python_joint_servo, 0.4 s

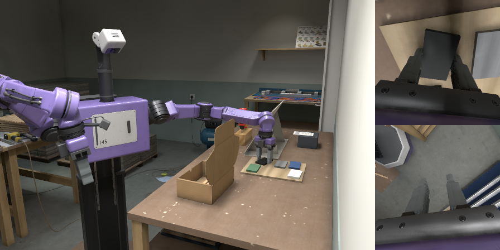R joints 143 39 38 84 110 95 -92, 554 -261 242, 1 17 -98, 100 -7 0, 34. L joints 131 98 47 71 54 103 43, 362 705 24, 0 0 -100, 98 19 0, 51. Torso joints 732. Base. Camera 1372 -485 574, -80 56 -23, 58 82 -1
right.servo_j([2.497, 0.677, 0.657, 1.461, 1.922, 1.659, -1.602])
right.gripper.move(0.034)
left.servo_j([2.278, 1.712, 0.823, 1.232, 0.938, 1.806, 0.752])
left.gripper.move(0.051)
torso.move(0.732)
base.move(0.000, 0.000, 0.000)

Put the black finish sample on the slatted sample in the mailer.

right.servo_j([2.497, 0.677, 0.657, 1.461, 1.922, 1.659, -1.603])
left.servo_j([2.290, 1.744, 0.937, 1.459, 0.791, 1.997, 0.857])
left.gripper.move(0.045)
